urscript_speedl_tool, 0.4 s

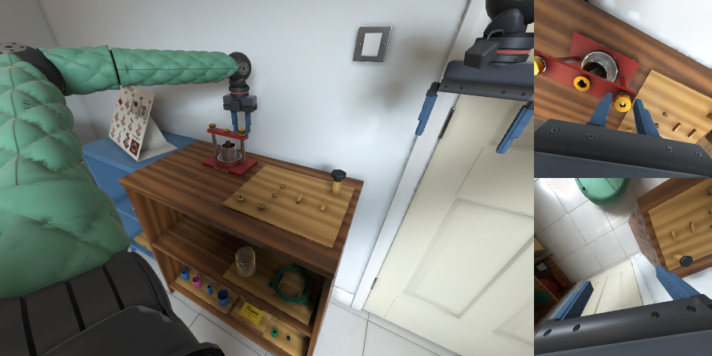R 349 151 376, 0 100 0, -74 0 68, 110. L -95 289 789, 0 100 -1, 95 0 -30, 38. Camera 1261, 0 54 84, 100 0 0

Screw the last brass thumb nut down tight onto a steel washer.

speedl(in_tool([0.000, -0.002, 0.000, 0.00, 0.00, 0.00]), a=5) # right
rq_move(0) # right
speedl(in_tool([0.000, 0.001, -0.002, 0.00, 0.01, -2.04]), a=5) # left
rq_move(167) # left
